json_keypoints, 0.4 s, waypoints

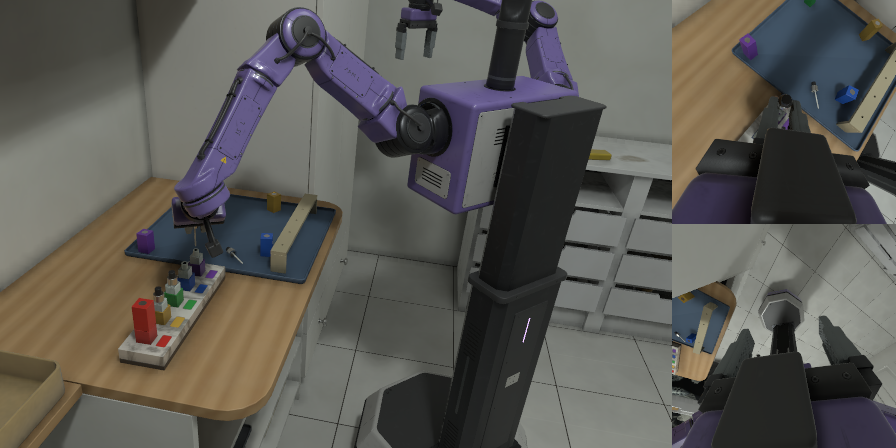R 464 -103 418, 0 0 -100, 0 -100 0, 94. L 218 648 153, 70 -16 -69, -23 -97 0, 19. Base. Camera -778 986 704, 73 -51 -46, -54 -84 6
{"right": {"points": [464.4, -102.7, 538.3, 464.3, -45.6, 418.3, 464.4, -159.6, 418.2]}, "left": {"points": [133.9, 668.0, 236.2, 214.0, 629.5, 153.2, 222.8, 667.3, 153.2]}, "base": [0.0, 0.0, 0.000]}

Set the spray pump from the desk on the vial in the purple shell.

{"right": {"points": [464.5, -102.5, 538.2, 464.4, -45.4, 418.3, 464.5, -159.4, 418.2]}, "left": {"points": [133.6, 669.1, 223.8, 214.4, 633.5, 140.9, 221.8, 665.5, 140.9]}}
